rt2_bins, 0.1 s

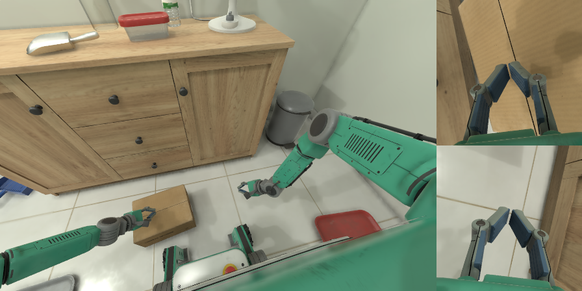R 421 -226 202, 41 50 -77, 88 0 47, 4. L 420 234 202, 41 -49 -77, -88 0 -47, 3. Base. Camera 116 -23 1006, 61 -16 -78, -26 -97 0

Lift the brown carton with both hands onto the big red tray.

0 128 128 128 128 128 128 239 128 128 128 128 128 128 240 133 142 138
